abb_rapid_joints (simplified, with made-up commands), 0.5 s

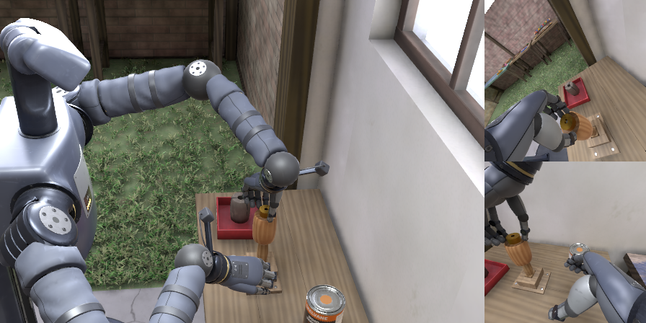R joints 51 60 -67 135 34 -58 98, 461 -110 168, 8 57 -82, 99 -13 0, 85, tips 15 -3 125, 21 96 125, 4 96 125, -12 97 122, -28 97 106. L joints 107 -2 -113 70 104 -110 163, 532 35 226, 0 0 -100, 15 -99 0, 38, tips 15 -20 125, 21 -73 126, 4 -73 125, -12 -73 121, -28 -75 109. Torso joints 527. Base. Camera 294 -1014 1117, 13 81 -57, 99 -13 4
T_ROB_R: MoveAbsJ [51.2,60.4,-66.8,134.6,34.1,-58.2,98.2], v10, fine, tool0;
T_ROB_R: g_MoveTo 84.7;
T_ROB_R: Set_thumb [15.0,-3.3,124.5];
T_ROB_R: Set_index [21.1,96.4,125.4];
T_ROB_R: Set_middle [3.7,96.4,125.4];
T_ROB_R: Set_ring [-12.5,97.1,122.0];
T_ROB_R: Set_little [-27.6,97.2,106.0];
T_ROB_L: MoveAbsJ [106.7,-1.9,-113.0,69.6,104.2,-110.3,162.6], v10, fine, tool0;
T_ROB_L: g_MoveTo 37.9;
T_ROB_L: Set_thumb [15.1,-20.1,124.8];
T_ROB_L: Set_index [21.4,-73.2,126.0];
T_ROB_L: Set_middle [4.1,-72.8,125.5];
T_ROB_L: Set_ring [-12.5,-73.4,121.5];
T_ROB_L: Set_little [-27.7,-75.4,109.3];
Set_torso [527.2];
Set_base [0.0,0.0,0.0];

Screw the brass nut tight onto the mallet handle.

T_ROB_R: MoveAbsJ [51.2,60.4,-66.8,134.6,34.1,-58.1,98.1], v10, fine, tool0;
T_ROB_R: g_MoveTo 84.6;
T_ROB_R: Set_thumb [15.1,-4.1,124.4];
T_ROB_R: Set_index [21.0,97.0,125.3];
T_ROB_R: Set_middle [3.7,96.6,125.4];
T_ROB_R: Set_ring [-12.4,97.3,122.0];
T_ROB_R: Set_little [-27.9,98.7,105.7];
T_ROB_L: MoveAbsJ [106.6,-1.9,-112.9,69.7,104.1,-110.3,162.7], v10, fine, tool0;
T_ROB_L: g_MoveTo 24.3;
T_ROB_L: Set_thumb [15.1,-28.1,124.8];
T_ROB_L: Set_index [21.4,-65.9,126.0];
T_ROB_L: Set_middle [4.1,-66.8,125.5];
T_ROB_L: Set_ring [-12.5,-68.4,121.5];
T_ROB_L: Set_little [-27.7,-70.4,109.3];
Set_base [0.2,0.0,0.0];
